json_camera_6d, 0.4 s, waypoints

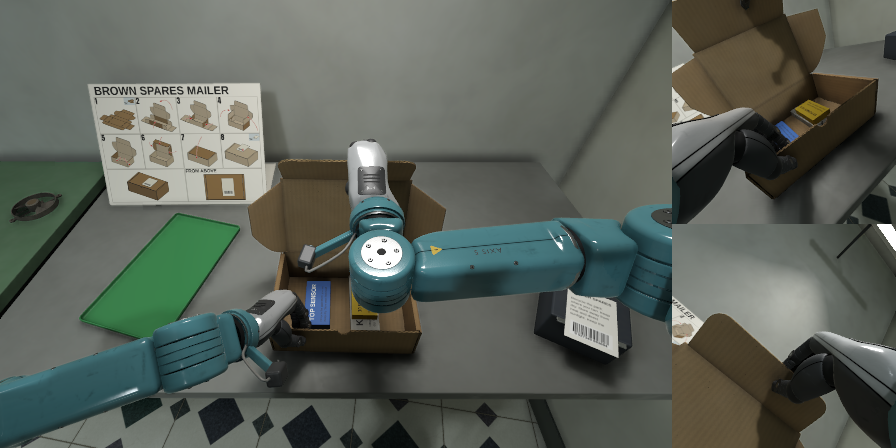R 38 -88 517, 2 -18 98, 1 -98 -18, 0, tips 15 41 123, 21 54 125, 5 54 126. L -59 188 550, 34 66 67, -20 75 -63, 0, tips 16 -40 124, 22 -53 125, 4 -50 125. Base. Head 0 45. Camera 1380, 0 -71 -70
{"right": {"position": [0.038, -0.088, 0.517], "rotation": [-1.000, -0.017, 0.015, 0.014, -0.983, -0.182], "gripper": 0.000, "thumb": [0.015, 0.041, 0.123], "index": [0.021, 0.054, 0.125], "middle": [0.005, 0.054, 0.126]}, "left": {"position": [-0.059, 0.188, 0.550], "rotation": [0.920, -0.080, -0.383, -0.197, 0.751, -0.631], "gripper": 0.000, "thumb": [0.016, -0.040, 0.124], "index": [0.022, -0.053, 0.125], "middle": [0.004, -0.050, 0.125]}, "base": [0.000, 0.000, 0.000], "head": [-0.002, 0.780]}

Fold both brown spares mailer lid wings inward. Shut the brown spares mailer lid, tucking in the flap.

{"right": {"position": [0.037, -0.085, 0.530], "rotation": [-1.000, -0.014, 0.019, 0.008, -0.968, -0.252], "gripper": 0.000, "thumb": [0.017, 0.058, 0.117], "index": [0.020, 0.042, 0.120], "middle": [0.005, 0.042, 0.120]}, "left": {"position": [-0.059, 0.191, 0.552], "rotation": [0.921, -0.080, -0.382, -0.199, 0.746, -0.635], "gripper": 0.000, "thumb": [0.016, -0.057, 0.117], "index": [0.020, -0.041, 0.120], "middle": [0.004, -0.045, 0.122]}, "base": [0.000, 0.000, 0.000], "head": [0.000, 0.780]}
